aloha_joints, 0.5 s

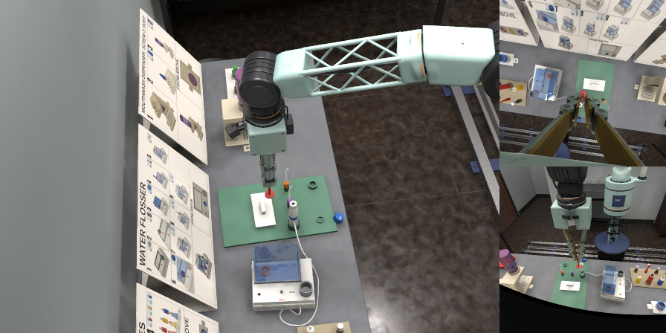R joints 13 65 41 0 74 -14, 1073 -248 253, 0 0 -100, 2 -100 0, 11. Torso joints 216. Camera 1123 667 1546, 0 -59 -81, -99 9 -6
[0.232, 1.132, 0.721, -0.004, 1.287, -0.249, 0.06, 0.216]

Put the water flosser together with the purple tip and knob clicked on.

[0.124, 1.141, 0.673, 0.007, 1.326, -0.082, 0.00, 0.216]
